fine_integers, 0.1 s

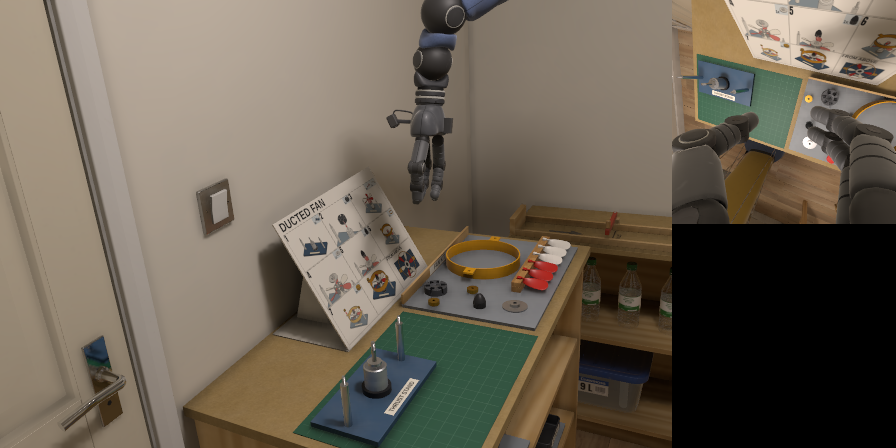R 756 -391 285, 5 24 -97, 6 -97 -23, 67, tips 0 -45 177, 15 44 178, -15 44 178. Base. Camera 359 820 705, 42 -84 -35, -91 -41 -10
75591,-39070,28506,-29011,-835,-827,6674,0,-4536,17650,1517,4387,17798,-1517,4387,17798,0,0,0

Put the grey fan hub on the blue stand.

75909,-43275,23301,-30008,1523,-416,7212,0,-4823,17674,1517,4693,17811,-1517,4693,17811,-10,22,-3
